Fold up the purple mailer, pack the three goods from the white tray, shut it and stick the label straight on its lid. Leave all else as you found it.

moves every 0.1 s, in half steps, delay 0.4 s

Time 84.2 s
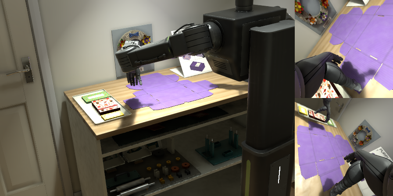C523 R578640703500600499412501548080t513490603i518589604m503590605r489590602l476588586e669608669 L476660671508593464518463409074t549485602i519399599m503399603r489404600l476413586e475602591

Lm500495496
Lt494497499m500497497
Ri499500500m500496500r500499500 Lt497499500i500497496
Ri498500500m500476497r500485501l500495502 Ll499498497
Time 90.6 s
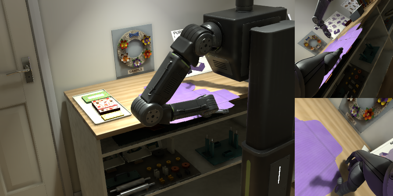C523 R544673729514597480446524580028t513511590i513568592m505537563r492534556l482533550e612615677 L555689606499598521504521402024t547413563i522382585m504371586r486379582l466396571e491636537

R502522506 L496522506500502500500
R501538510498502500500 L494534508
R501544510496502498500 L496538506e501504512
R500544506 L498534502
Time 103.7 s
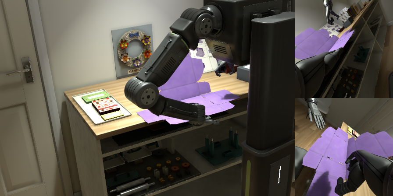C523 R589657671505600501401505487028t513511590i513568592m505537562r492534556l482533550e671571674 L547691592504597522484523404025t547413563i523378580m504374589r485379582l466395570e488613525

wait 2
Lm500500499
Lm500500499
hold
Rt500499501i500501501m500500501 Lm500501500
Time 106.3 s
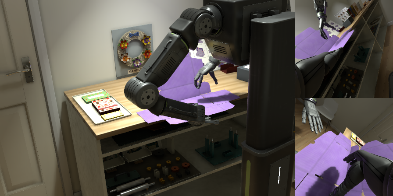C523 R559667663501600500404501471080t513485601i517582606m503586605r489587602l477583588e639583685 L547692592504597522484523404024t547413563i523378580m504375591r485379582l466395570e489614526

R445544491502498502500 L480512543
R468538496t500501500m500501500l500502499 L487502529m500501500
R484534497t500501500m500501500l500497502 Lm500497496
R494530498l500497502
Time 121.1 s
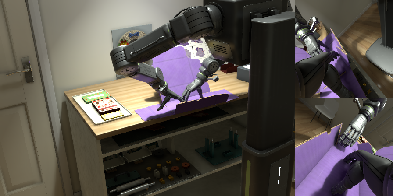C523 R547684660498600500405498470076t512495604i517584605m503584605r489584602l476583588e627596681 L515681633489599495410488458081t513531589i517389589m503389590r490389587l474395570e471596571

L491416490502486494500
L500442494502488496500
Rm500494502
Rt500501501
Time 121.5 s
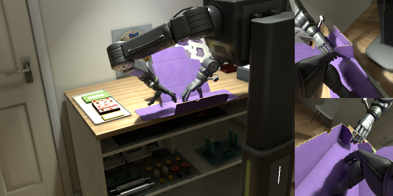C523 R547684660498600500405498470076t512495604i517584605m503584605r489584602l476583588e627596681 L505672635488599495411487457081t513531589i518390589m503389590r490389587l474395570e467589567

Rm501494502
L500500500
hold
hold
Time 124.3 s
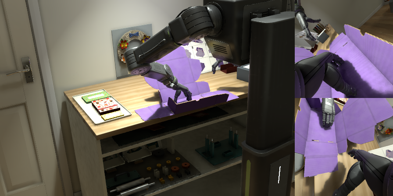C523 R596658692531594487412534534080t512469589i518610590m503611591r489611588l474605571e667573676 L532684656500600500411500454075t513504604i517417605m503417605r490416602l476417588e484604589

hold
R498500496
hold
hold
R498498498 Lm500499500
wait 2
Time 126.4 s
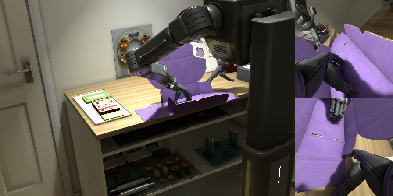C523 R589678688532594493407533518080t512469589i517610589m503611591r489611588l474605570e654583680 L533684656501600501411501454075t513505605i517417605m504417605r490416602l476417588e484605588

R471490447499460520500 Lm499498501
R463488446499468516500
R451490444498490508500 Lt499501499
R441496447498512504500
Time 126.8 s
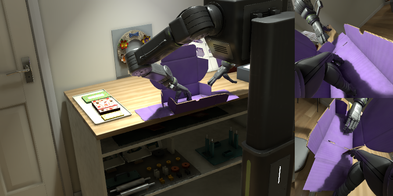C523 R587677679521598500402521497080t512469589i517610590m503611591r489611588l474605570e659583679 L533684656501600501411502454075t513504605i517417605m504417605r490416602l476417588e484605588

R432504460500530502500i499500500
R429510476500540502500
R428516494500550502500r500501499e454558492
R432522506500554500500
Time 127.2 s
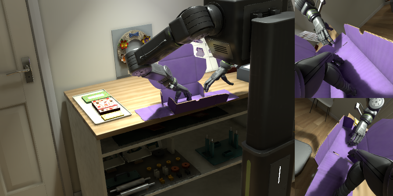C523 R580675670514599502402514487080t512469589i518610590m503611591r489611588l474605570e656586679 L532684656501600501411502454075t512504605i517417605m503417605r490416602l476417588e484605588

R448518509500544500500r500501499
R472510505500526500500 Lt500501500
R508496496502500502500
R537486486502478502500
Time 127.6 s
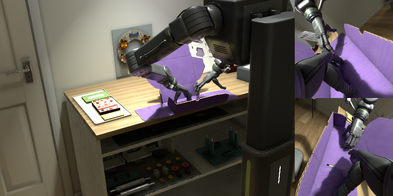C523 R568678667514599498402514514080t512469589i518610589m503611591r490611588l474605570e649595678 L532684656501600501411502454075t512505604i517417605m503416605r490416602l476417588e484605588

R569476484500460500500
R591476487500452500500
R605494484500464500500 Lm499499501
R611516482500484504500
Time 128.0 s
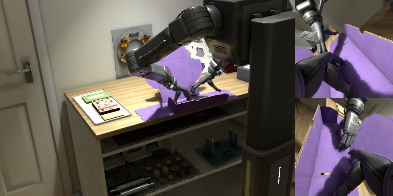C523 R567678667513599497403514520080t512469589i518610589m503611591r490611588l474605570e649597677 L532684656501600501411502454075t512505604i517417605m503416605r490416602l476417588e484605588

R615532482498504506500 Lt501501500
R619534486498516508500
R620526492499524510500
R616516492501530510500
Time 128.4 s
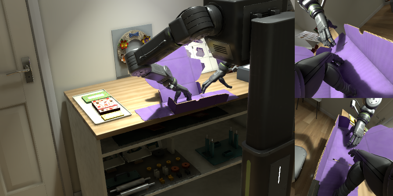C523 R583676665513599501401513499080t512469589i517610589m503611591r489611587l474605570e662589675 L532684656501600501411502454076t512505604i517417605m503416605r490416602l476417588e484605588

R602510465503534510500
R587508431503534512500
R552508413503528510500
R510510415502518508500 Lt501500500
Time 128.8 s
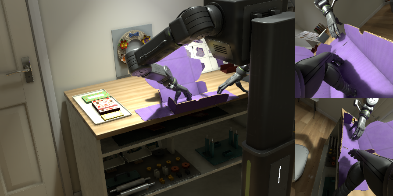C523 R603681663507600499401507511080t512469589i517610589m503611591r489611587l474605570e678586665 L532684656501600501411502454076t512505604i517417605m503417605r490416602l476417588e484605588

R470512425
R444514433500504502500
R444512455
R453508488500498500500e474534509
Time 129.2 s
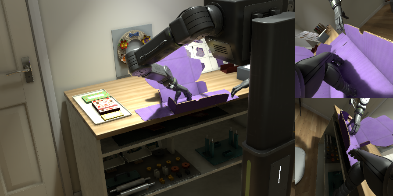C523 R613683651501600500404501528080t512469589i517610590m503611591r489611587l474605570e687586655 L533684656501600501411501454076t512505604i517417605m503417605r490416602l476417588e484605588

R466502532500492498500
R470496568498480492500
R463488590497464486500
R451478599497446480500
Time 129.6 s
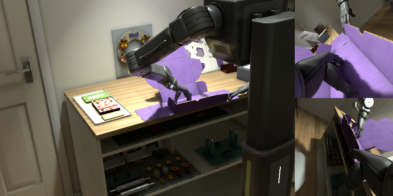C523 R605685643500600500405500530080t512469589i517610590m503611591r489611587l474605570e683595654 L532684656501600501411501454075t513505604i517417605m503416605r490416602l476417588e484605588

R441470597499434480500r499500500 Lm500499502
R433470592499428486500
R424472576500434492500
R417478554502446496500
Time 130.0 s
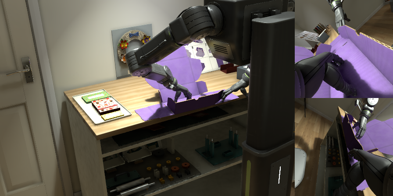C523 R599684656507600500401507512080t512469589i517610590m503611591r490611588l474605570e676592664 L532684656501600501411501454075t513505604i517417605m503416605r490416602l476417588e484605588

R415486520502464498500
R421494488
R434502459
R451510439500498502500 Lt500499500m499499501
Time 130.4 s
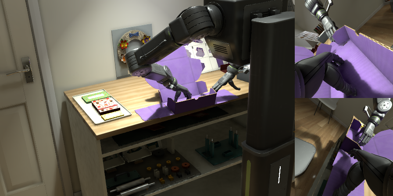C523 R587680669513599503405513473080t512469589i517610590m504610591r489611588l474605570e657583679 L532684656501600502411502454075t513505604i517417605m504417605r490416602l476417588e484605588

R471516435498500504500
R487516443498500506500i501501499
R496510468498500506500
R502502498500500502500i501501499
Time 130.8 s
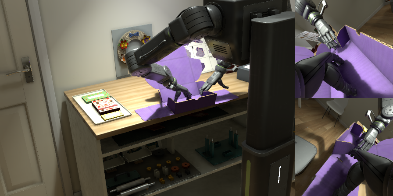C523 R575680665513599505407514465080t512469589i517609590m504611591r489611588l474605570e646586682 L532684656501600502411502454075t513505604i517417605m504416606r490416602l476417588e484605588

R512492531500500498500
R527484559502500496500 Lm499500501
R539466564502500496500i501501500 Lt500500501
R541444550i501500500
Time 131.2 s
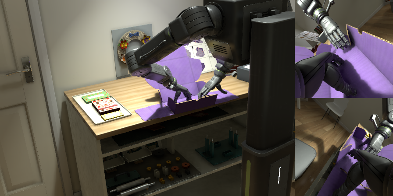C523 R573682658511599504407511465080t512469589i517610589m504611591r489611588l474605570e646590681 L532684656501600502411502454075t513504604i517417605m503416605r490416602l476417588e484605588

R534424528500504500500i500500501
R520410509498512504500
R510422497496514506500
R504452496
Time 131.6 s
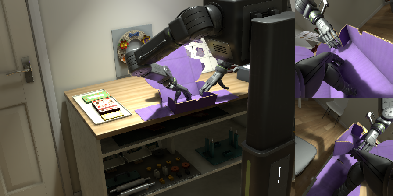C523 R578677668512599505407513465080t512469589i518611589m504611591r489611588l474605570e650582682 L532684656501600501411502454075t513504605i517417605m503416605r490416602l476417588e484605588

hold
Lt500501499
hold
hold
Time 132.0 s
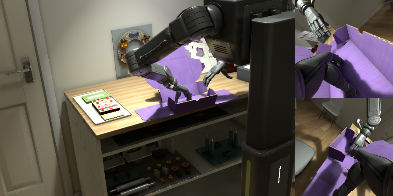C523 R581664669510599503405510471080t512469589i518611590m504611591r489611588l474605570e659576680 L532684656501600501411501454075t512504605i517417605m503416605r490416602l476417588e484605588

hold
R552502489500522504500 L500512498t501500500
R603506477498542508500 Lm500500501
R630512463499558510500 L500512498
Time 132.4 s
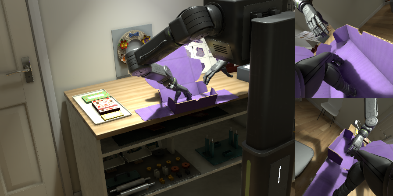C523 R581663669510599503405510472080t512469589i518611590m504611591r489611588l474605570e659575680 L532684656501600501411502454076t512505604i517417605m503416605r490416602l476417588e484605588

R626518453501564510500
R603530446501564510500 Lm499500501
R583540444503562510500
R571548438505562512500 Lt500499500
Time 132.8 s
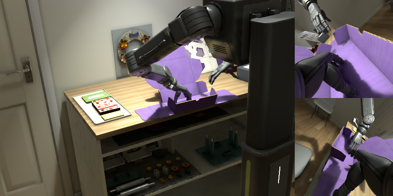C523 R594664666507600501401507491080t512469589i518611590m504611591r489611588l474605570e674576671 L532684656501600501411502454076t513505604i517417605m504416605r490416602l476417588e484605588

R567554432505566514500
R553558437507568516500
R537564450509568520500 Lt500499501m499500502
R516578463513566521500e479604475
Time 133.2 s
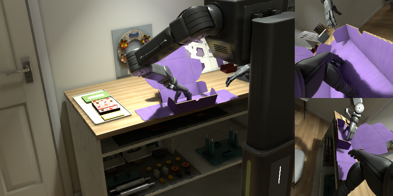C523 R610671657502600501404501528080t512469589i518611590m504611591r489611588l474605570e686576659 L533685656501600501411502454076t513505604i517417605m503417605r490416602l476417588e484605588

R499590472519564523500
R485596483519558519500
R478594495517548513500 Lt500499500
R469580512513536509500
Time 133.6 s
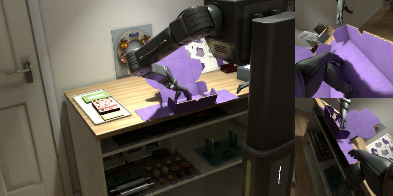C523 R618682648493600507423490563080t512469589i518611590m503611591r489611588l474605570e686587655 L533684656501600501411502454076t513505605i517417605m503417605r490416602l476417588e484605588

R463562526508526504500 L498512498496500502500
R466538540506518502500 Lt500499500
R469520552 L500512498
R482492543 Lm499499501
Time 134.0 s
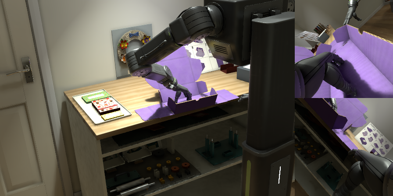C523 R615698647486597519447476581080t512469589i518611590m503611591r489611588l474605570e678608648 L532684656501600502411502454075t513505605i517417605m503417605r490416602l476417588e484605588

R493464528498498498500
R503446514498492498500e521456527
R506440508496486498500
R508440508496478496500
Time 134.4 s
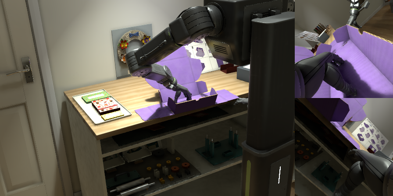C523 R610702655487597523454474585080t512469589i518611590m503611591r489611588l474605570e673613648 L532684656501600501411502454075t513505604i517417605m503416605r490416602l476417588e484606588

R509440512494468496500m499500500 Lm501500502
R509438514492462494500 Lt499500500m502500502
R505434514492458494500
R499430512492458492500m499501499 Lm503501501
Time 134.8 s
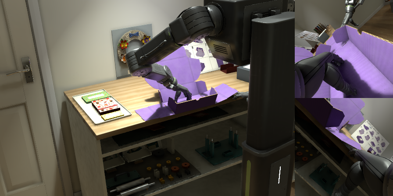C523 R610693657487597520448476582080t512469589i518611590m504610591r489611588l474605570e678605652 L532684656501600501411501454075t513504605i517417605m502416605r490416602l476417588e484605589

R493428510492458492500
R486432509494458492500 Lm504502501
R482438507496456496500m499502499 Lt499501500
R476444507498454498500m500502499
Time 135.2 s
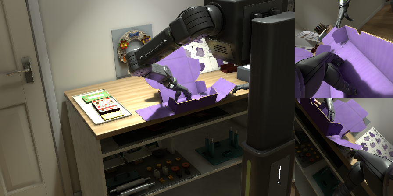C523 R611683659487598513429482568080t512469589i518611590m504609592r489611588l474605570e684591656 L532684657501600501412502453075t513503605i517417605m501415606r490416602l476417588e484605588

R472450507500452500500 Lm503503501
R468454510500450502500i500500499m501500500 Lt498502499
R466460510500450502500
R464466510500450504500i500501498 Lm504503501
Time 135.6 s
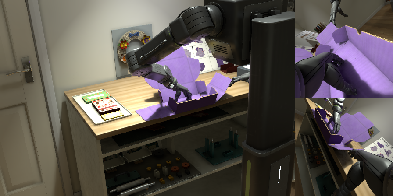C523 R609672660488599507414486549080t512469589i518610591m503611591r489611588l474605570e687580657 L533684657501600501412502453075t513504605i517417605m503415605r490416602l476417588e484605589

R460472510500452506500m500499500
R456476508498454508500i501503498 Lm504504501
R456480508500456508500
R457484512501458510500
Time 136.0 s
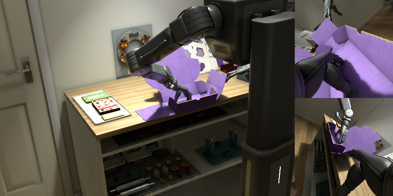C523 R604665662486599503403486521080t512469589i517608591m503611591r489611588l474605570e687575658 L533684657501600501412502453076t513505604i517417605m503415605r490416602l476417588e484605589

R459488516503460510500
R481492513500476504500e454472542 Lm500504502
R514494507502506496500
R540496498499532490500
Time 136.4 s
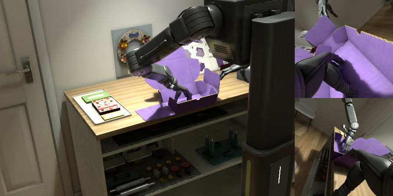C523 R596662663481598498402481495080t512469589i518610590m503610591r489611588l474605570e681572666 L533685657501600501411501453076t512505604i517417605m506416605r490416602l476417588e484605588

R552498491499544490500
R552502489500546492500 Lm499504501
R552512489502546492500 Lt501500500m499504501
R550520491502546494500
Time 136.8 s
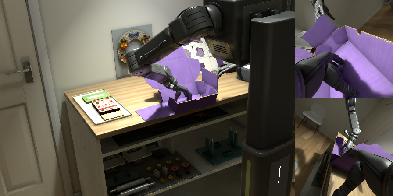C523 R596661665481598498402481492080t512469589i518610589m503610591r489611588l474605570e679570668 L533684657501600501411502454076t512505604i517417605m506416605r490416602l476417588e484605588

R546528490502550498500 Lm499503502
R541534486502552500500
R539542482502554502500 Lm498504502
R537550480500552502500i500499500 Lt502500501
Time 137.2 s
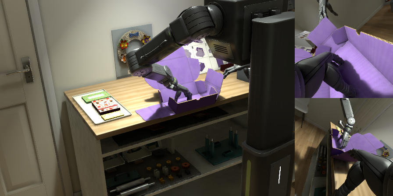C523 R606663663486599502403486519080t512469589i518611589m503610591r489611588l474605570e688572658 L533685656501600501411502454076t511505604i517417605m505417605r490416602l476417588e484605588

R527540485500540502500
hold
R504508496
Lm498503501
